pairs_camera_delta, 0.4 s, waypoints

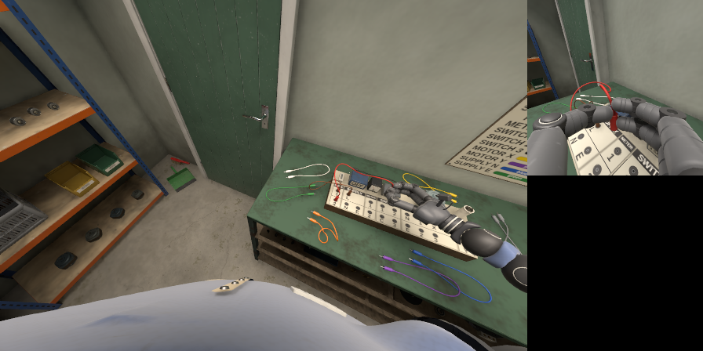R 494 48 682, -45 -54 71, 89 -27 36, 1, tips 0 -15 159, 15 4 160, -15 13 161. Base. Camera 754, -1 -62 -79

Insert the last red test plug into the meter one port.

position x=-4 y=+25 z=+45 rotation rx=+3.9 ry=-0.5 rz=+2.6 grip=-1 thumb thumb_x=+0 thumb_y=+5 thumb_z=-2 index index_x=+0 index_y=-3 index_z=-1 middle middle_x=+0 middle_y=-5 middle_z=-2 | base forward=+0 left=+0 turn_left=+0.0
